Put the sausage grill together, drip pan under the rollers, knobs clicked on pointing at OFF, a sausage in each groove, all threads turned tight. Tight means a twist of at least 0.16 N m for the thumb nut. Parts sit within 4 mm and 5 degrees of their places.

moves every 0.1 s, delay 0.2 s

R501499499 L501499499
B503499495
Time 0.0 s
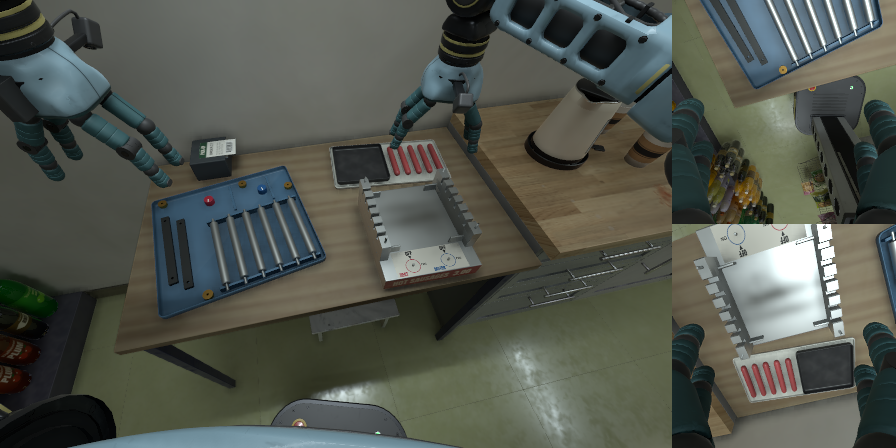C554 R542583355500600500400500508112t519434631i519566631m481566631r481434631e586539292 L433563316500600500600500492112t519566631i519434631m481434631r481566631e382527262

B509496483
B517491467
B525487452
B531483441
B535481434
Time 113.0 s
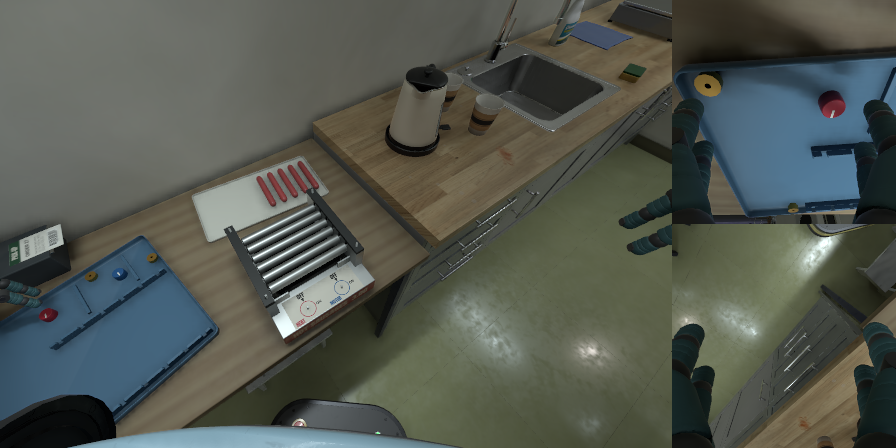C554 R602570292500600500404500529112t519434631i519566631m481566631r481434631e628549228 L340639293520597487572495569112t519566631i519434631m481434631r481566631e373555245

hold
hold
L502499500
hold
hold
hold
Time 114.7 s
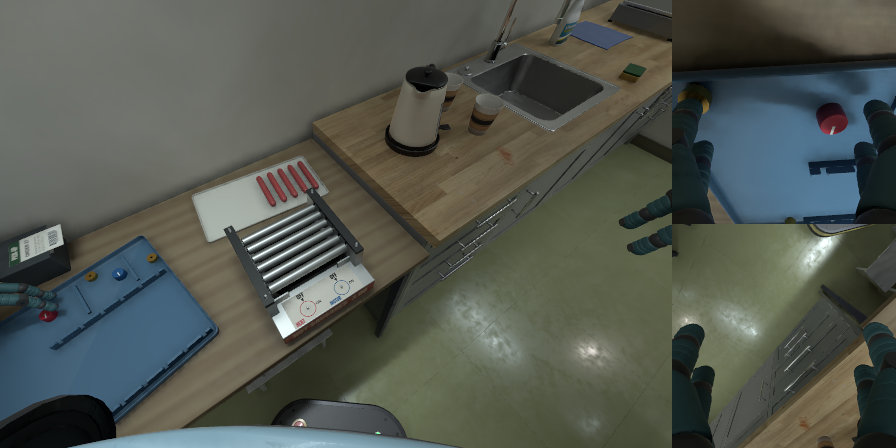C554 R602570292500600500404500529112t519434631i519566631m481566631r481434631e628549228 L344645294519597487572495569112t519566631i519433631m481434631r481566631e373555247

L501488497501500501500t500494500i500507500m500506500r500494500
L492489490503498504500t500488500i500512500m500512500r500488500
L485494483505496507500t500488500i500512500m500511500r500489500
L479498477507495511500t500489500i500511500m500511500r500489500
L476500473508494513500t500489500i500511500m500511500r500489500
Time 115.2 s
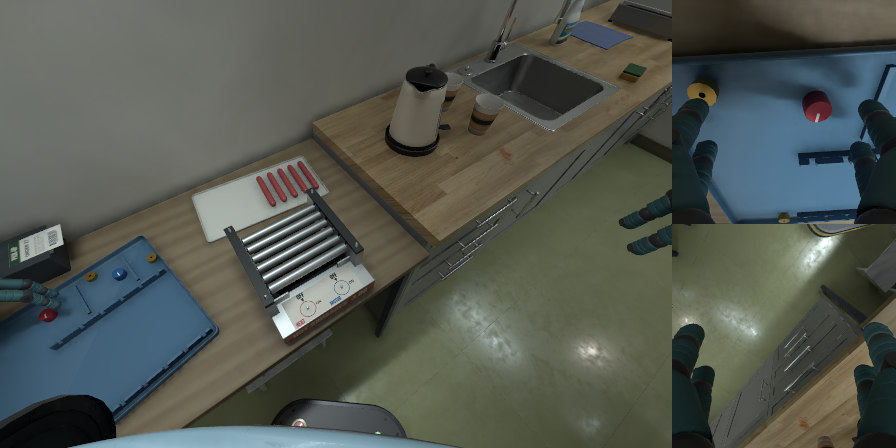C554 R602570291500600500404500529112t519434631i519566631m481566631r481434631e628549228 L345642293516598489572496570099t519557631i519442631m481442632r481558632e373554240

L479501476507495512500t500489500i500511500m500511500r500489500e502496467
L485500482506496509500t500489500i500511500m500510500r500490500
L492500490t500489500i500511500m500510500r500490500
Lt500489500i500511500m500511500r500489500
Lt500488500i500512500m500511500r500489500
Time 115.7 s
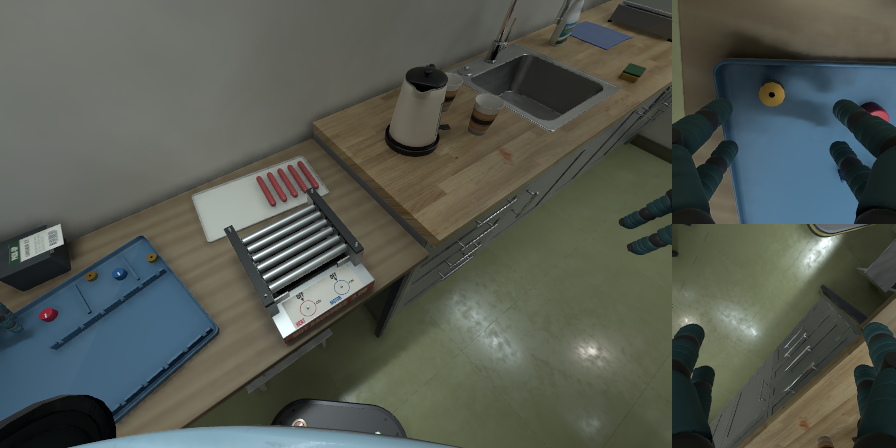C554 R602570292500600500404500529112t519434631i519566631m481566631r481434631e628549228 L336642285501600499567500574069t519542631i519456631m481456632r481545632e374552229

L500499499t500488500i500512500m500511500r500489500
Lt500494500i500511500m500512500r500488500
Lt500496499i500506499m500506499r500494499
Li500504499m500506499r500494499
L500502499t500495498i500506498m500506498r500494498
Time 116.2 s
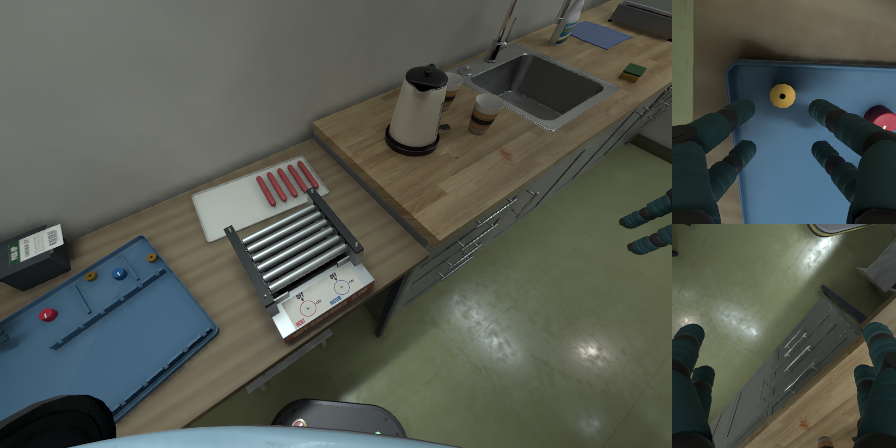C554 R602570292500600500404500529112t519434631i519566631m481566631r481434631e628549228 L335642284500600500566500575035t519525631i519474631m481473632r481527632e374552228

L499506499t500498499i500504499m500504499r500496499
L499511499t500494499i500510498m500510498r500490498
L500513499t500502501i500498501m500499501r500501501
L500514500
L500512499
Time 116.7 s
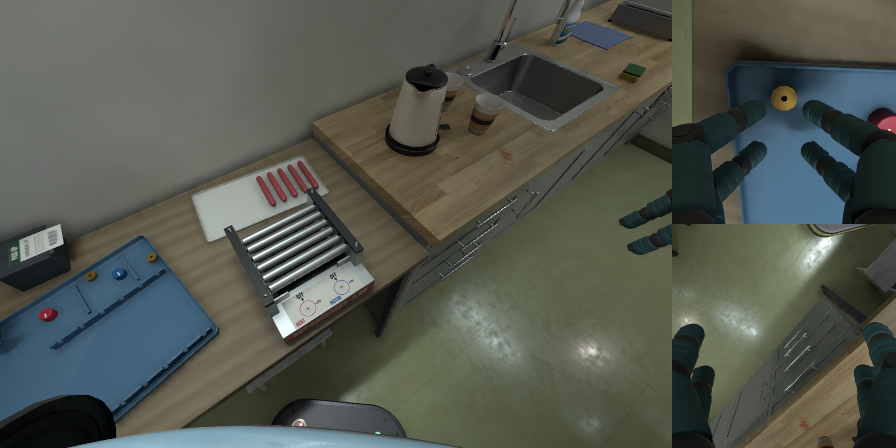C554 R602570292500600500404500529112t519434631i519566631m481566631r481434631e628549228 L335645283500600500566500575021t519519630i519482630m481481630r481519630e374552230

L500509500
L500505499
hold
hold
Lt500489500i500511500m500510500r500489500
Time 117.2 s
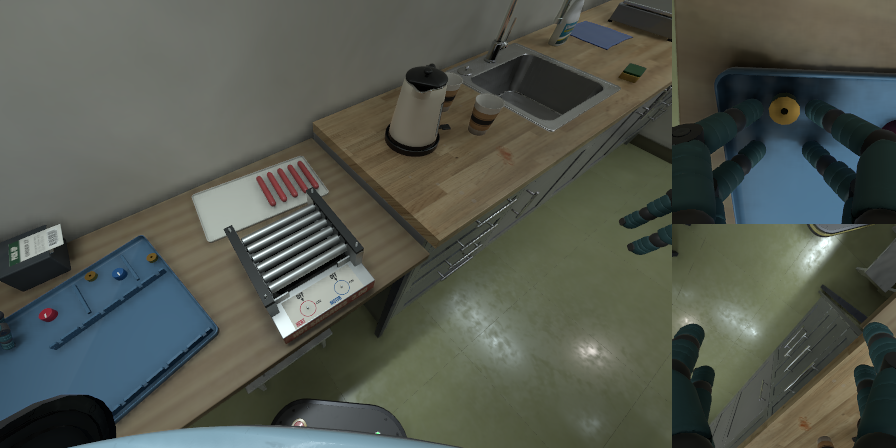C554 R602570292500600500404500529112t519434631i519566631m481566631r481434631e628549228 L335649283500600500566500575030t519523631i519477631m481477631r481523631e373553232

L501500499t500493498i500512497m500512496r500488496
Lt500482493i500528488m500529487r500471487
Lt500473485i500540474m500539474r500461474
Lt500471483i500541470m500535474r500466474
Li500541470m500530477r500470477
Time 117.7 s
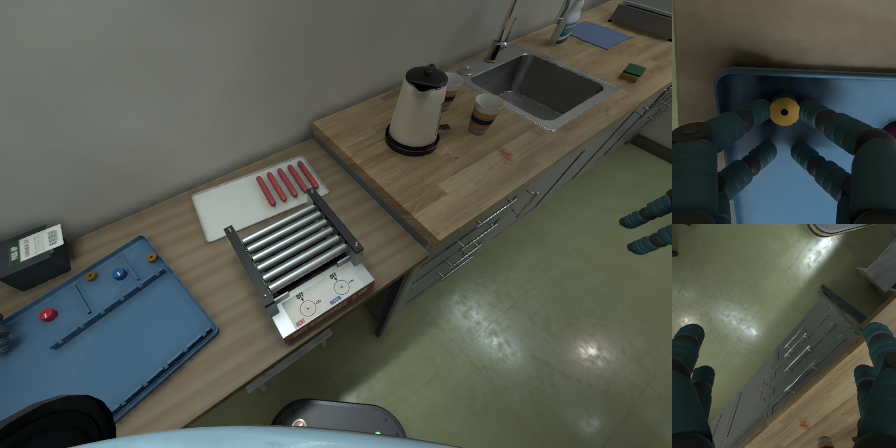C554 R602570292500600500404500529112t519434631i519566631m481566631r481434631e628549228 L335649283500600500566500575015t519516629i519485630m481494626r481506626e373553232

Lt500472484m500530477
hold
hold
L500490499
L502482500
L511475502
